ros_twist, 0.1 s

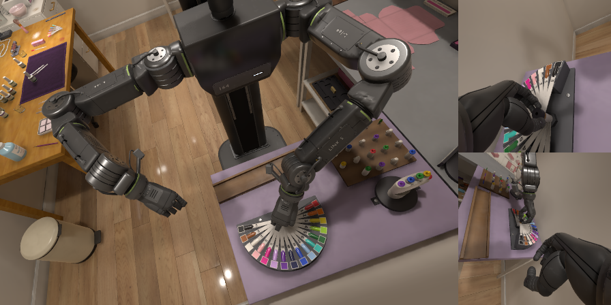R 419 -311 211, 0 0 -100, 65 76 0, 6, tips 15 26 91, 15 53 92, 5 37 62, -8 34 56, -18 33 50. L 526 -49 70, -1 2 -100, -71 71 2, 15, tips 13 -25 104, 19 -52 105, 5 -53 105, -8 -34 50, -17 -33 45. Base. Camera 684 -107 809, -51 -2 -86, 30 93 -20

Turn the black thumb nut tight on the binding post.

right_twist: {linear: {x: 0.000, y: 0.000, z: 0.000}, angular: {x: 0.00, y: 0.00, z: 0.00}}
right_gripper: {position: 0.006}
right_thumb: {thumb_x: 0.000, thumb_y: 0.000, thumb_z: 0.000}
right_index: {index_x: 0.000, index_y: 0.000, index_z: 0.000}
right_middle: {middle_x: 0.000, middle_y: 0.000, middle_z: 0.000}
right_ring: {ring_x: 0.000, ring_y: 0.000, ring_z: 0.000}
right_little: {little_x: 0.000, little_y: 0.000, little_z: 0.000}
left_twist: {linear: {x: -0.002, y: -0.001, z: 0.007}, angular: {x: -0.03, y: 0.05, z: -1.10}}
left_gripper: {position: 0.000}
left_thumb: {thumb_x: 0.000, thumb_y: 0.000, thumb_z: 0.000}
left_index: {index_x: 0.000, index_y: 0.000, index_z: 0.000}
left_middle: {middle_x: 0.000, middle_y: 0.000, middle_z: 0.000}
left_ring: {ring_x: 0.009, ring_y: 0.002, ring_z: -0.013}
left_little: {little_x: -0.003, little_y: -0.011, little_z: -0.019}
cmd_vel: {linear: {x: 0.000, y: 0.000}, angular: {z: 0.00}}
